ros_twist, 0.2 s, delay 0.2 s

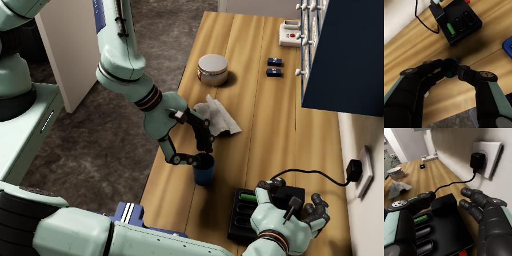R 873 -87 104, 32 87 -37, 89 -41 -19, 56, tips 0 -40 177, 15 38 178, -15 38 178. L 646 6 106, 56 -1 -83, -43 -85 -29, 18, tips 0 21 177, 15 -19 178, -15 -20 178. Camera 727 -585 805, -11 69 -72, 99 15 -1

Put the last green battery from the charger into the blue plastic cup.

right_twist: {linear: {x: 0.000, y: 0.000, z: 0.000}, angular: {x: 0.00, y: 0.00, z: 0.00}}
right_gripper: {position: 0.056}
right_thumb: {thumb_x: 0.000, thumb_y: 0.000, thumb_z: 0.000}
right_index: {index_x: 0.000, index_y: 0.000, index_z: 0.000}
right_middle: {middle_x: 0.000, middle_y: 0.000, middle_z: 0.000}
left_twist: {linear: {x: 0.020, y: -0.008, z: 0.067}, angular: {x: 0.19, y: -0.22, z: -0.44}}
left_gripper: {position: 0.020}
left_thumb: {thumb_x: 0.000, thumb_y: 0.000, thumb_z: 0.000}
left_index: {index_x: 0.000, index_y: 0.000, index_z: 0.000}
left_middle: {middle_x: 0.000, middle_y: 0.000, middle_z: 0.000}
